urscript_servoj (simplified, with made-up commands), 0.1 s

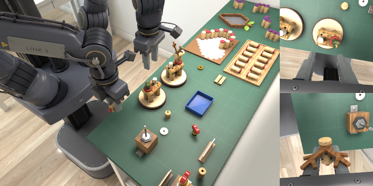R joints -7 24 20 98 -27 71 -45, 428 -106 186, 0 1 -100, 99 -12 0, 21. L joints -21 23 5 94 -21 73 34, 432 96 209, -1 0 -100, 0 -100 0, 39. Torso joints 464. Base. Camera 728 -339 685, -40 49 -77, 82 56 -8
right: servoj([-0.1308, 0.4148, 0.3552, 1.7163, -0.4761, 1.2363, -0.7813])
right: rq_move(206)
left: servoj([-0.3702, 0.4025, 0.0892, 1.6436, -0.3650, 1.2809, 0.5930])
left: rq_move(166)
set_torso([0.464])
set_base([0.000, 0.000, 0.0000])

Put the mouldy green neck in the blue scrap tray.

right: servoj([-0.1086, 0.3943, 0.3499, 1.7251, -0.4735, 1.2396, -0.8113])
right: rq_move(254)
left: servoj([-0.3920, 0.4619, 0.0903, 1.6750, -0.3745, 1.1998, 0.6472])
